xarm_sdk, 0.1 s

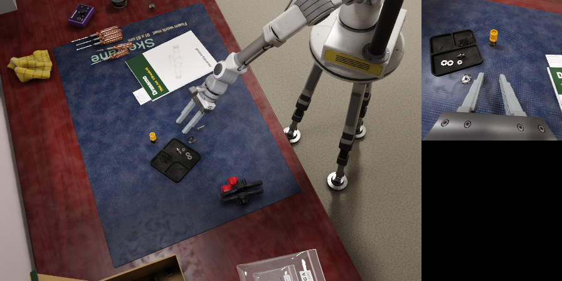R 425 578 18, 42 54 -73, 79 -62 0, 36. Camera -109 1379 1456, 25 -46 -85, -91 -42 -4
arm.set_servo_cartesian([425.2, 578.5, 17.7, 179.9, -43.0, 52.0])
arm.set_gripper_position(381)

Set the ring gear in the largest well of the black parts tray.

arm.set_servo_cartesian([413.4, 584.3, 19.8, 179.9, -43.0, 60.3])
